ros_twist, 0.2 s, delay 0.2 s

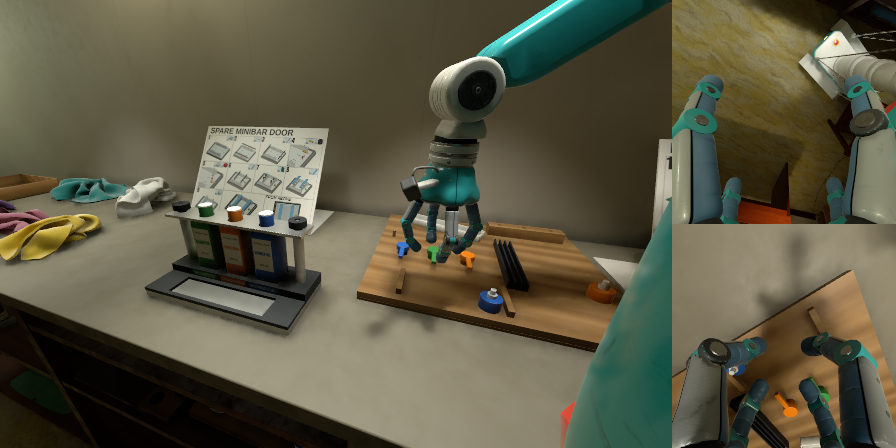R 284 -437 918, 1 0 -100, 62 -78 1, 46, tips 0 -30 123, 29 0 123, 0 30 123, -30 0 123. L 346 301 1221, 0 0 -100, 0 -100 0, 126, tips 0 73 123, 73 0 123, 0 -73 123, -73 0 123. Base. Head -46 23. Camera 141 -66 1111, 64 -66 -39, -72 -70 0

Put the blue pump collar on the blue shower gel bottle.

right_twist: {linear: {x: -0.130, y: -0.081, z: -0.066}, angular: {x: -0.02, y: 0.02, z: 0.88}}
right_gripper: {position: 0.046}
right_thumb: {thumb_x: 0.000, thumb_y: 0.000, thumb_z: 0.000}
right_index: {index_x: 0.000, index_y: 0.000, index_z: 0.000}
right_middle: {middle_x: 0.000, middle_y: 0.000, middle_z: 0.000}
right_ring: {ring_x: 0.000, ring_y: 0.000, ring_z: 0.000}
left_twist: {linear: {x: 0.000, y: 0.000, z: 0.000}, angular: {x: 0.00, y: 0.00, z: 0.00}}
left_gripper: {position: 0.126}
left_thumb: {thumb_x: 0.000, thumb_y: 0.000, thumb_z: 0.000}
left_index: {index_x: 0.000, index_y: 0.000, index_z: 0.000}
left_middle: {middle_x: 0.000, middle_y: 0.000, middle_z: 0.000}
left_ring: {ring_x: 0.000, ring_y: 0.000, ring_z: 0.000}
cmd_vel: {linear: {x: 0.000, y: 0.000}, angular: {z: 0.00}}
head: {pan: 0.00, tilt: 0.00}
